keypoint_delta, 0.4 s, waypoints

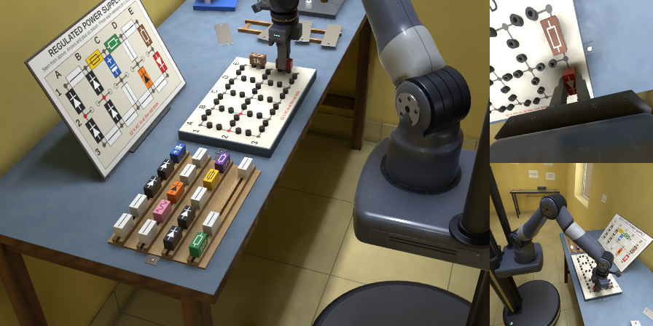R 69 870 1516, 0 100 0, 37 0 93, 19. Base. Camera 909, -3 62 78, 100 4 0

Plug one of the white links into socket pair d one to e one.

R500495500494500484506500516
